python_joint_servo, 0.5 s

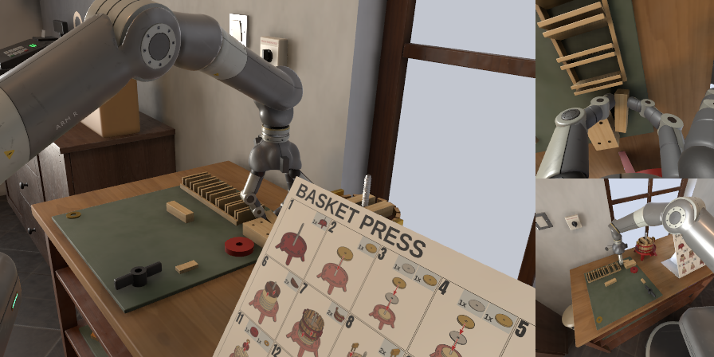R joints -32 55 11 61 -32 76 15, 623 433 835, 0 0 -100, 99 10 0, 16, tips 0 -27 177, 30 126 156, 0 13 174, -30 126 155. Torso joints 671. Base. Camera 345 -508 1316, 25 89 -38, 97 -26 3
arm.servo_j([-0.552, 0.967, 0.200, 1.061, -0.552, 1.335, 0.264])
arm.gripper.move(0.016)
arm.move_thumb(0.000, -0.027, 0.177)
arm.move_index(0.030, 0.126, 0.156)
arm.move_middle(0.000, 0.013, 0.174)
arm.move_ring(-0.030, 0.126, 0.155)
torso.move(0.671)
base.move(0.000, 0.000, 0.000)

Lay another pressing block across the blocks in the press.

arm.servo_j([-0.551, 0.913, 0.194, 1.037, -0.569, 1.427, 0.213])
arm.gripper.move(0.002)
arm.move_thumb(0.000, -0.010, 0.172)
arm.move_middle(0.000, -0.003, 0.166)
arm.move_ring(-0.030, 0.126, 0.156)
base.move(0.000, 0.000, -0.001)
